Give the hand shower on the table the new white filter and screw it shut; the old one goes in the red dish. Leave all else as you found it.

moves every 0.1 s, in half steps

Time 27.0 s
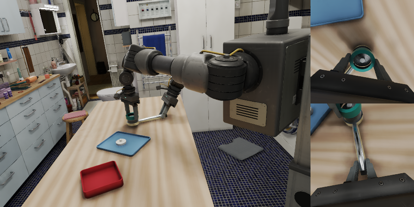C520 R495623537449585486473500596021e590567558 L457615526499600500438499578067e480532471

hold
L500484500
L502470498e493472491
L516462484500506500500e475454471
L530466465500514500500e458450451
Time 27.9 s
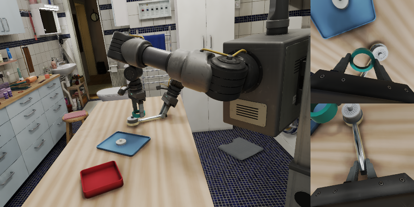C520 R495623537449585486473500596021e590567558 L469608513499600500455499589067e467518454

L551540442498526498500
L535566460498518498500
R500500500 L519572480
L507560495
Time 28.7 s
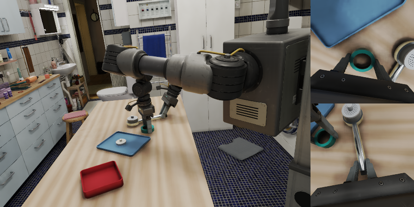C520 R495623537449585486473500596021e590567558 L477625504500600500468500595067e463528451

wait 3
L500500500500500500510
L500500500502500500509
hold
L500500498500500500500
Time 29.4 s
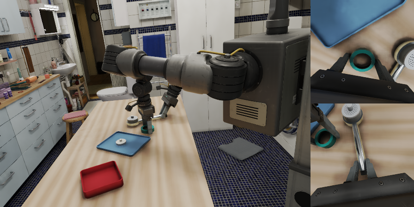C520 R495623537449585486473500596021e590567558 L477625504500600500468500595076e463528451

L500490500
L500474500
L500450500
L500426500500502502500
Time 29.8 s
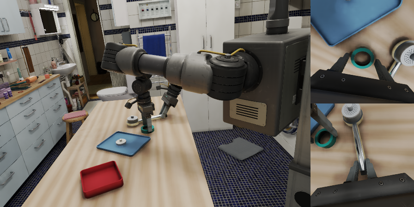C520 R495623537449585486473500596021e590567558 L477620504500600500468500595076e463525450

L495420505502510504500
L488436513503522508500
L482462516505530513500
L479482520504534517500
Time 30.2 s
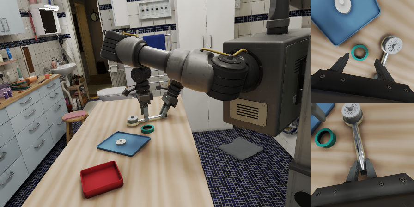C520 R495623537449585486473500596021e590567558 L475607506495600502481497598076e464516449

L479494520506534517500
L481498522506534515500
L481498520506534515500
L481498520506536517500
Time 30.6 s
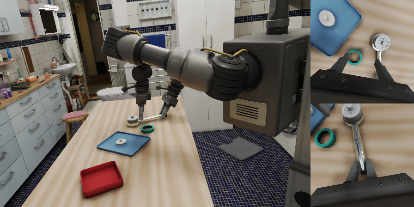C520 R495623537449585486473500596021e590567558 L471606510485599509505492600076e466514450

L481498520506536517500
L481500520506534515500
L481500522506534515500
L481498520506534517500
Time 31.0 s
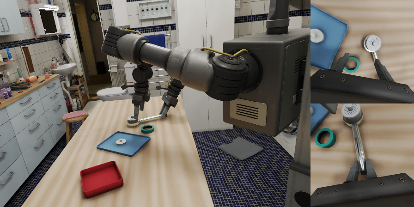C520 R495623537449585486473500596021e590567558 L467606514478596517531490595076e466513450

L483498520506534517500
L483498520506534515500e499492494
L481498522504534515500
L481496522506534515500
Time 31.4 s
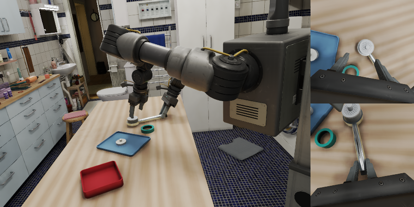C520 R495623537449585486473500596021e590567558 L463606518472592527554492584076e465512449

L483498520506534515500
L483498520506536515500
L485500520506534515500
L485500520506532515500e484520484
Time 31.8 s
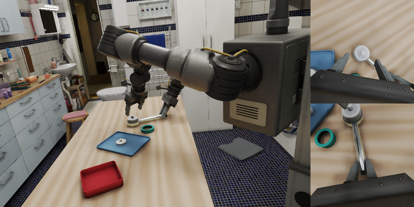C520 R495623537449585486473500596021e590567558 L460605523471588537573496568076e464513446

L488502517505528513500e482524482
L490504513503520510500e488518486
L495506507501512506500
hold
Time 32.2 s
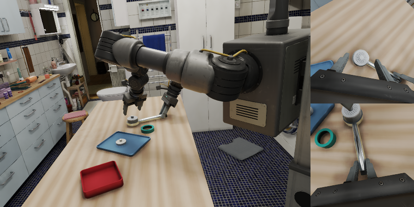C520 R495623537449585486473500596021e590567558 L458606525471585544583500556076e461517444

L500500500
hold
hold
L498508504502500500460
L495518507502500500460
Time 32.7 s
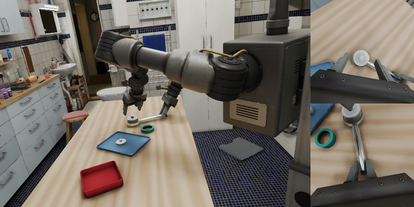C520 R495623537449585486473500596021e590567558 L458607526471585544583500555072e461517444

L495526509500500500460
L495530507500500500468
L498526504
L500522502
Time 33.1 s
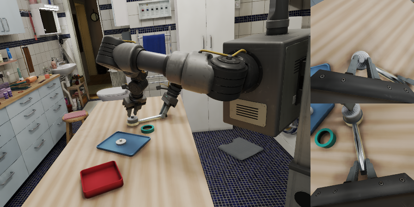C520 R495623537449585486473500596021e590567558 L456612527471585544583500555025e461521446

L500512500
hold
hold
hold
L500500500500500500486
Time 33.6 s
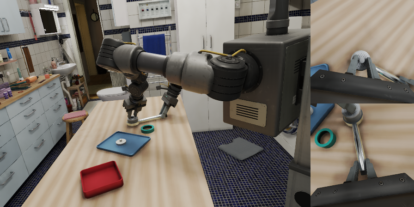C520 R495623537449585486473500596021e590567558 L456614527471585545583500555025e461523446

hold
hold
hold
L500492500
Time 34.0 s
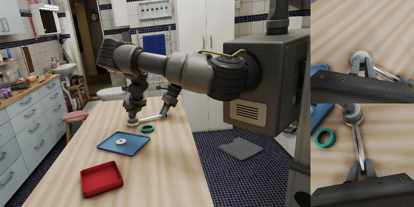C520 R495623537449585486473500596021e590567558 L456614527471585545583500555015e461523446

L500480500500500500496
L488468497500498500500
L471466492500496500500
L443472487500490500500
